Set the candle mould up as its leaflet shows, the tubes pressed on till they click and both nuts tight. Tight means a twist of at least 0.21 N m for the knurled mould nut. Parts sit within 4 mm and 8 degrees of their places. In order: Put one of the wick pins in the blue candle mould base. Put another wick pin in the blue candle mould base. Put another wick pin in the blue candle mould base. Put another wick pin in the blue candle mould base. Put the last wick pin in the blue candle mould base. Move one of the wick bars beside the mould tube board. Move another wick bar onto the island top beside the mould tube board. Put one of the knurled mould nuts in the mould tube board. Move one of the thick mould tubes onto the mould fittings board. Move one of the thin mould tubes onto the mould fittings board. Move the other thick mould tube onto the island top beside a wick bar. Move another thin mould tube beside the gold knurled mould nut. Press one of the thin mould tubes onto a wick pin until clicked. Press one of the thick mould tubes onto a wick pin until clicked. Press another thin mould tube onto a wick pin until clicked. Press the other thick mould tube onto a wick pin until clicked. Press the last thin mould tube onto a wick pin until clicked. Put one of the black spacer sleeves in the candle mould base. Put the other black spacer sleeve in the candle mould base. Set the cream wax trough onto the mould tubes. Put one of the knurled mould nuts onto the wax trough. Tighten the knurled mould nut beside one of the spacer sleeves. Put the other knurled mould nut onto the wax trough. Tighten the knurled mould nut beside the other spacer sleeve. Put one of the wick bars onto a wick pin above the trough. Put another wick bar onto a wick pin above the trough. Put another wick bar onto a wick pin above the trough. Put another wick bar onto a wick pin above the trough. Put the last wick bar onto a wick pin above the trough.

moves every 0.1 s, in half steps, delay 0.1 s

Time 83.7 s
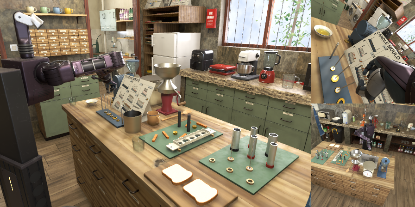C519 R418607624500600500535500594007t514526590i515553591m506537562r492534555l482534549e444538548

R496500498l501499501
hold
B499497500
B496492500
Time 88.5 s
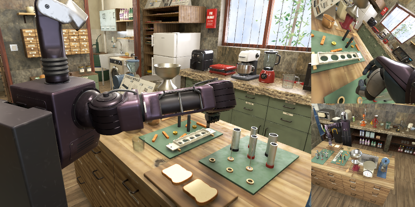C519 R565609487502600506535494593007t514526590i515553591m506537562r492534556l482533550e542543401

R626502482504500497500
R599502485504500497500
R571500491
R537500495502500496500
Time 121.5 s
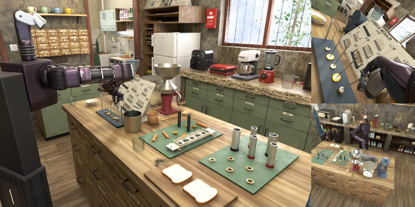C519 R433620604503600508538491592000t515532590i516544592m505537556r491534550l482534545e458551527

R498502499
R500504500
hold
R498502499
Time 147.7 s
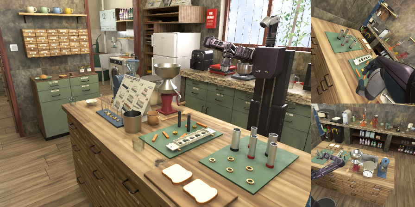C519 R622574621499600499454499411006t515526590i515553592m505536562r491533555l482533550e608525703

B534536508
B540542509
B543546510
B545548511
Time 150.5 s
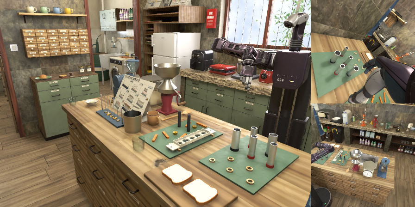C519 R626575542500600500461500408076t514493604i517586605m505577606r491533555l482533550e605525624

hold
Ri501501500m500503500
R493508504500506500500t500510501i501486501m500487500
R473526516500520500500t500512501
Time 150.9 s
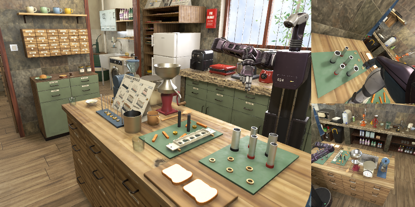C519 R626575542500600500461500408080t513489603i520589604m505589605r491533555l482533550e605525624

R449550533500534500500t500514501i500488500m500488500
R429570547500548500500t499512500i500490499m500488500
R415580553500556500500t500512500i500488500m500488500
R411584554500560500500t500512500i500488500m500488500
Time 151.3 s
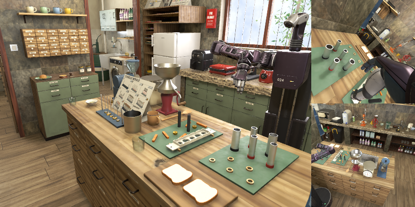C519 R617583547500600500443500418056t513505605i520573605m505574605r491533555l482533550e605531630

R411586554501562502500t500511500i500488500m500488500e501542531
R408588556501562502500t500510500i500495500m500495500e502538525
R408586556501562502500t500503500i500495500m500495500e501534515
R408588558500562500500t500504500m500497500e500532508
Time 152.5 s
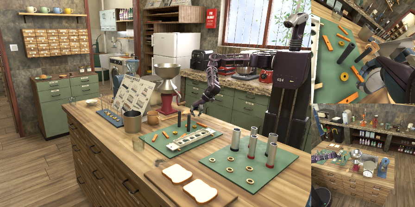C519 R563634581501600500403501526016t513526603i520554605m505555604r492534553l482533548e603552630

R462534522500528502500t500499500r500500501
R483516510
R495506505500506502500
hold
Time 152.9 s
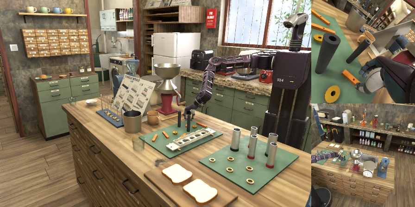C519 R554642587500600500411500545021t513522605i520556606m505556605r492534555l482533550e602557624

R502498499
hold
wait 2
R499514494t500497500i500503500m500503500
R497528489502500500500
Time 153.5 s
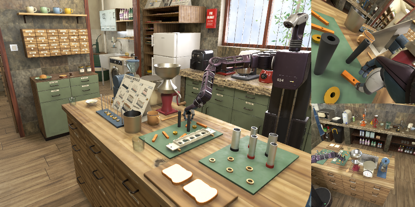C519 R554642586500600500411500546021t513522604i520556606m505556605r492534555l482533550e602557624

R496536491
R499532494
R502520499500500500500
R504508501
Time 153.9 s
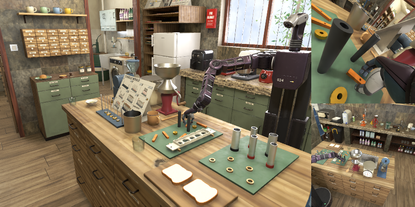C519 R553649585500600501411500546027t513520604i520559606m505559606r492534555l482533550e602561619

hold
hold
hold
Rt500506500i500494500m500494500
hold
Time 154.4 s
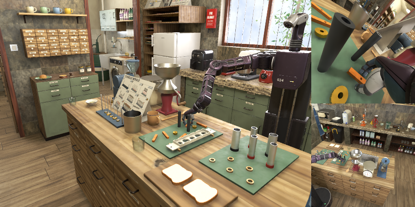C519 R553649585500600501411500546027t513520604i520559606m505559606r492534555l482533550e602562619

Rt500506500i500494500m500494500
Rt500504500i500493500m500494500
Rt500504500i500494500m500494500
Rt500504500i500493500m500494500
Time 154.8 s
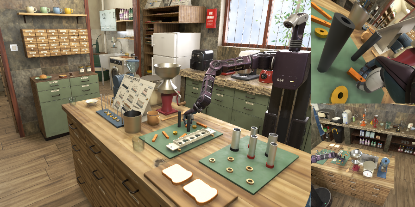C519 R553649585500600500411500546012t513526605i520551606m505551606r492534555l482533550e602562619

Rt500503499i499497499m500498499
Rt501508497i499496498m500497498r500500499l500500499
Rt501513496i499495497m499496497r500500497l501500498
Rt501512496
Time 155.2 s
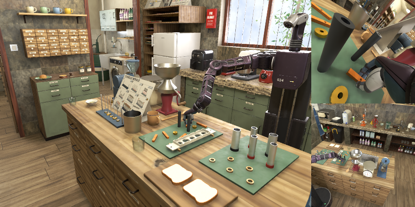C519 R553649585500600500411500546010t513526604i520549606m506549606r492534555l482533550e602562619

Rt501512497i499494498m499495498l501500498
Rr500500498l500500498
Rr500500498l500500498
hold
Rr500500498l500500498
R502494499
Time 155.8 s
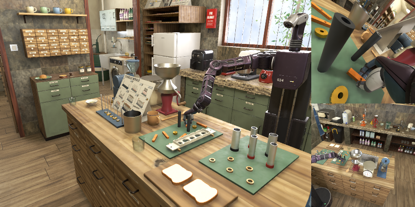C519 R553649585500600500411500546010t512527605i520549606m505550606r492534551l482533546e602562619

R502468499
R502434500r500501498l500501498
R502400500
R505382497500498500500
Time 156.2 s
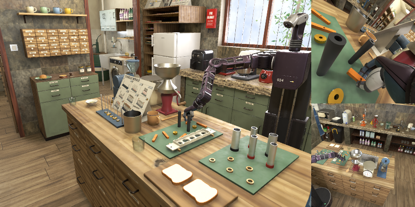C519 R553641585500600500411500546010t512527605i520549606m505550606r492534549l482533544e602559621

R512376476500486500500
R520386451500470500500r500501499l500501499
R531422421500452498500e500464498
R539458400500440498500e495476476
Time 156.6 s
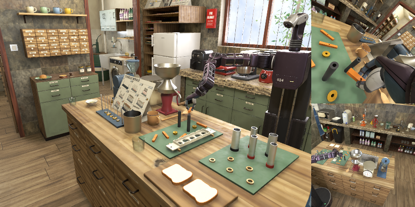C519 R555619579499600500406499534010t512527605i520549606m505550606r492535548l482534543e602550629

R544486387500432500500e493488461
R544496387500432500500e494494457
R544498387500430500500
R543498389498432500500
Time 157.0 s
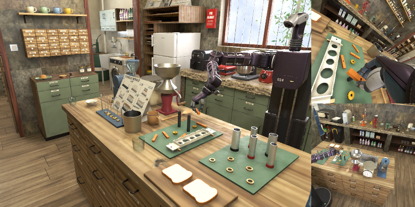C519 R563616558500600501400500490010t512527605i520549606m505550606r492535547l482535542e601546623

R543498389498432500500
R544500387498432500500e499496438
R546504386498430500500
R543514389498432500500
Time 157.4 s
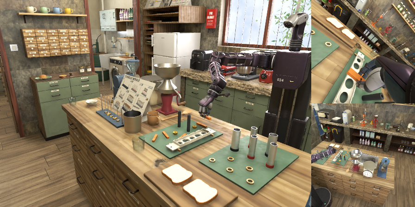C519 R571616536500600501415500447010t512527605i520549606m505550606r492535547l482535542e601546612

R538548404498442500500
R528584427498456500500
R518614459498474500500
R508624483e517576457
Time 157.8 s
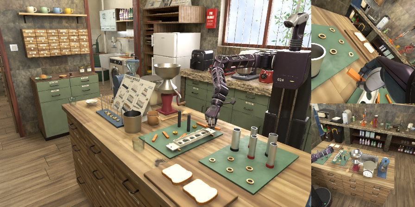C519 R577627519501600501439501420010t512527605i520549606m505550606r492535547l482535542e602551598

R504616499e518572467
R501594502500500502500e519562474
R501564502e514546483
R502540500e511530488
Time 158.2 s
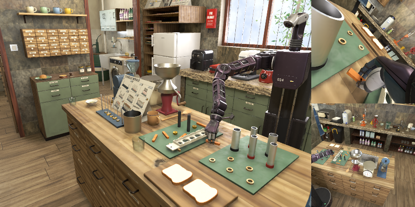C519 R577648518500600500442500419010t512527605i520549606m505550606r492535547l482535542e605564591

R502518500
hold
hold
hold
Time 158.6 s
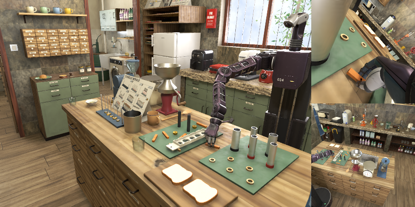C519 R577651518500600500442500419010t512527605i520549606m505550606r492535547l482535542e606568589

Rt501506499i499496499m500497499
R502496500t500499500i500499500m500499500
Rt500498500i500502500m500502500
R504490501t500496500i500505500m500504500
R503466503t500492499i500511499m500510499r500500501l500500501
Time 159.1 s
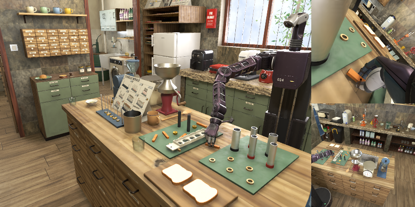C519 R577651518500600500442500419012t512525605i520550606m505550606r492535547l482535542e606568589

R502440511500502500500t500494500i500509500r500498503l500499502
R502426542500506500500t500497500i500505500m500505500r500499505l501498505
R502428579500510500500r500499503l500499503
R501452614500514500500r500500502e480462619
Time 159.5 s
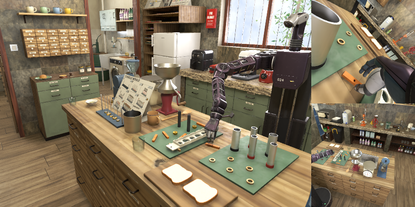C519 R577642521500600500440500420028t512519605i520560606m505559605r492534550l482534545e603562595

R501478632500516500500r500500502l500500501e490478625
R501496638500516498500e502488628
R501502640500516498500r500500503l501499503e513496627
R501502642500518498500l500500501e523492627
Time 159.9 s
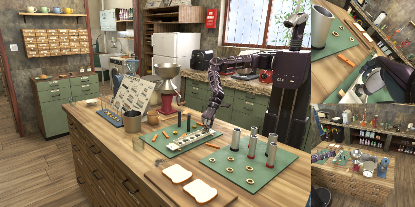C519 R577636544499600500433499426027t512519605i520559606m505559606r492534553l482533547e601557619

R501502642500518500500l500500501
R500502636500516500500l500500501
R501508624502514500500
R502524587502510499500
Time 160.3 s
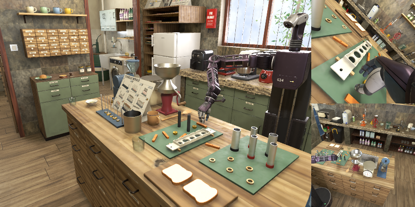C519 R576636572499600499425499434027t512519605i520559606m505559606r492534555l482533549e607555643

R501536548500506498500
R500530516
R501516504502502500500
hold
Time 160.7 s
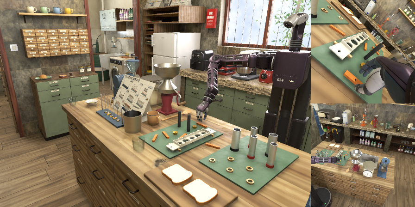C519 R576641584500600499422500438027t512519605i520559606m505559606r492534555l482533550e611556650

hold
R502500499
hold
R500500498
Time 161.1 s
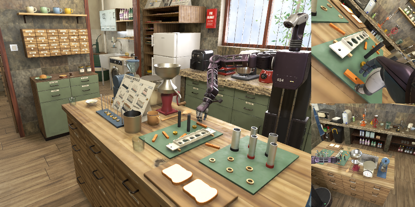C519 R577642584500600500421500439027t512519605i520559606m505559606r492534555l482533550e610557649

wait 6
R500500498
hold
hold
hold
R498514493500498500500
R495528488
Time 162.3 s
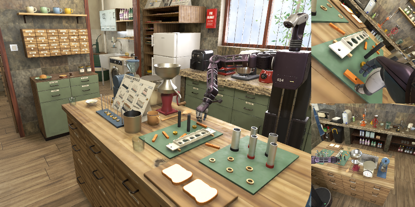C519 R576642584500600500421500439027t512519605i520559606m505559606r492534555l482533550e610557649

R495536488
R499534494
R500520498
R502506499
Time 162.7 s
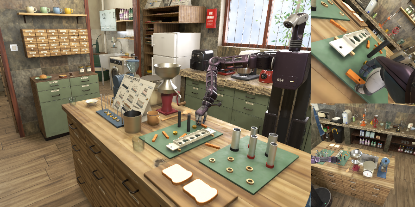C519 R575648582500600500422500438027t512519605i520559606m505559606r492534555l482533550e608560645

hold
hold
Rt500506500i500494500m501494500
hold
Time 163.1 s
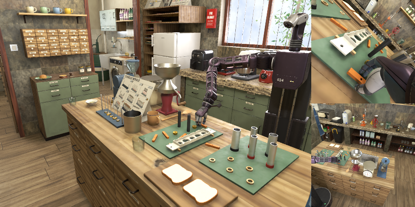C519 R575649582500600500422500438027t512519605i520559606m505559606r492534555l482533550e608560644

Rt500506500i500494500m500494500
Rt500506500i500494500m500494500
Rt500505500i500494500m500494500
Rt500505500i500493500m500494500
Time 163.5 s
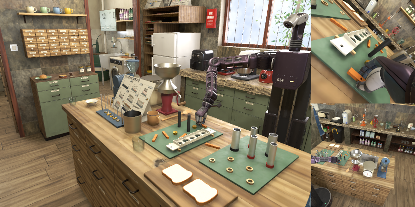C519 R575649582500600500422500438012t512527605i520552606m505551606r492534555l482533550e608560644

Rt501504499i499497499m500498499
Rt501509497i499496498m499497498r500500499
Rt502514495i498495497m499495496r500500497l501500498
hold
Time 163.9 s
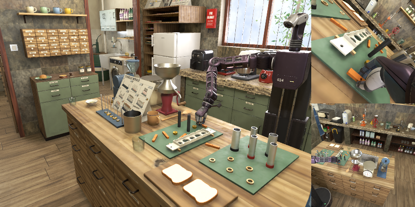C519 R575649582500600500422500438010t512527605i520550606m505550606r492534555l482533549e608560644

Rt501513496i499493498m500494497
Rm500494498r500500498l501500498
Rr500500498
hold
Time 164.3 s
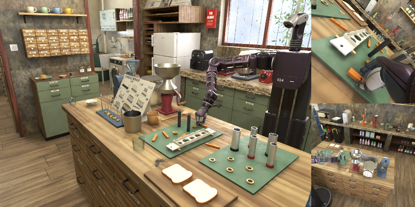C519 R575649582500600500422500438009t512528605i521550606m505550605r492534552l483533547e608560644

Rr499500498l500500498
R502494499
R501472496
R501446488498498500500r500501498l500501499
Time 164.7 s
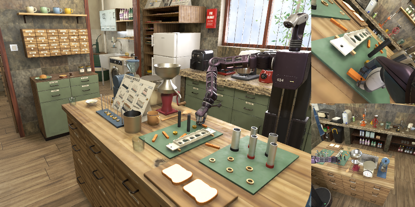C519 R575649582500600500422500438009t512528605i521550606m505550606r491534549l483533545e608560645

R499436454500494500500e492472490
R497444419500490500500
R494466388500488500500
R491486374500486500500r500501499l500501499
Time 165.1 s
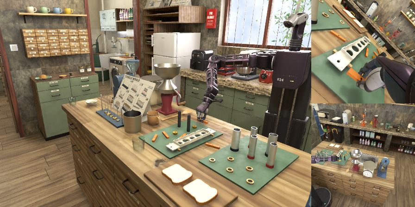C519 R574638572500600499425500434009t512528605i521550606m505550606r492535548l482534544e607556643

R492496371500486500500
R492498371500486500500e479500382
R494498371500486502500e487498375
R492496371500486502500e497498376
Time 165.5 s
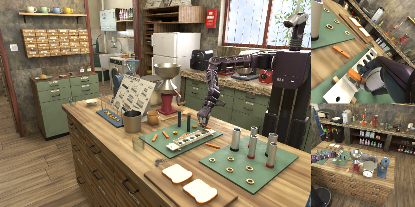C519 R572637547501600500431500428009t512528605i521550606m505550606r492535547l482535543e601556622

R494496371500486502500
R494500373500486502500
R493518383500486502500e531540390
R495538402500488500500
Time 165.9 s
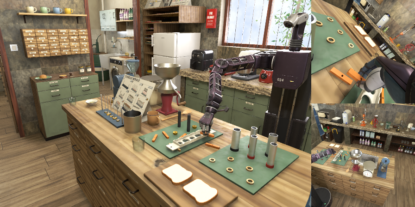C519 R570637522500600500438500421009t512528605i521550606m505550606r492535547l482535543e602557597

R498556442
R499564477
R500554500
R501538504
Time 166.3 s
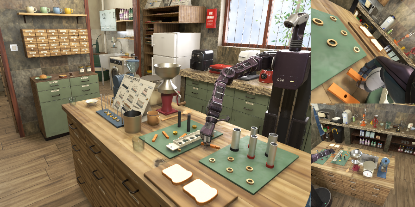C519 R570648511501600500442501419009t512528605i521550606m505550606r492535547l482535543e609569582

R501518502
R504506501500500502500
hold
hold
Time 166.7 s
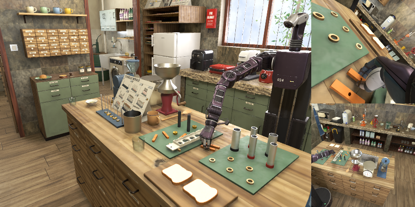C519 R569651512500600500442500419009t512528605i521550606m505550606r492535547l482535543e611573580

hold
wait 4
R504496501t501506499i499496499m500497499
Rt499500500i500499500m500499500
R502494500t500498500i500502500m500502500
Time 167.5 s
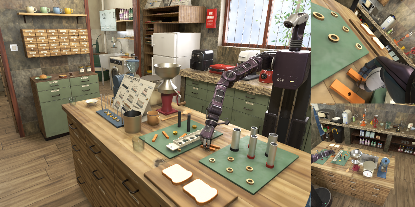C519 R569651512500600500442500419010t512528605i521550606m505550606r492535547l482535543e611573581

R502490500t500496500i500505500m500504500
R504466501t501496499i500507499m500506499r500500501l500500501
R503440503i499505500m500504500r500498503l501498502
R502406511t501499500i499502500m500502500r500499505l500499504e466424537
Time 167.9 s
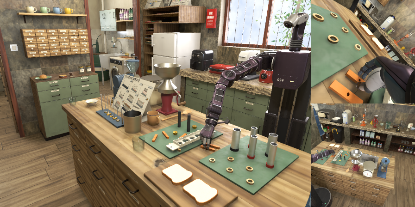C519 R569649512500600500442500419018t512524605i521554606m505554606r492535547l482535543e610571582

R500388527500496500500r500499503l500499503e464410555
R497400563500492500500r500500502
R492428599500486498500r500500502l500500501
R490462627500484498500l500500501
